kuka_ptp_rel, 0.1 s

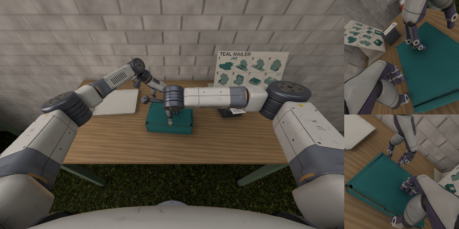R joints 82 20 -93 108 50 -89 94, 509 4 889, -9 1 -100, 99 -9 -9, 72, tips 15 4 124, 21 89 125, 3 93 125, -13 86 122, -27 85 109. L joints 75 20 -75 53 106 -70 -64, 654 68 871, 0 0 -100, -1 100 0, 29, tips 15 -25 124, 21 -69 125, 4 -69 125, -13 -70 121, -27 -71 109. Torso joints 657. Base. Head 0 50. Camera 126 0 1365, 64 0 -76, 0 -100 0

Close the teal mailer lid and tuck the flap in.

R: PTP_REL {A1 -0.38, A2 0.09, A3 0.20, A4 -0.68, A5 0.64, A6 0.60, A7 -0.61}
R: GRIP(69.1)
R: SET_middle({middle_x -0.1, middle_y -1.1, middle_z 0.0})
L: GRIP(30.7)
